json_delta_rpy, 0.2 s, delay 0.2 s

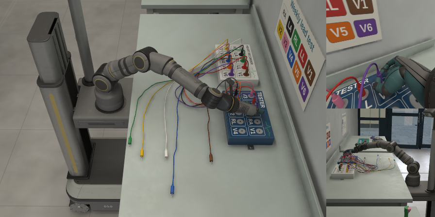R 686 -227 921, 58 58 -57, 72 -69 3, 3, tips 16 28 91, 15 49 92, 5 38 54. Base. Camera 332 -1189 1917, -1 69 -72, 100 1 -1

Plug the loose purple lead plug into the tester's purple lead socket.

{"arm": {"position": {"x": -0.1, "y": -0.1, "z": -0.3}, "grip": 0.00}}
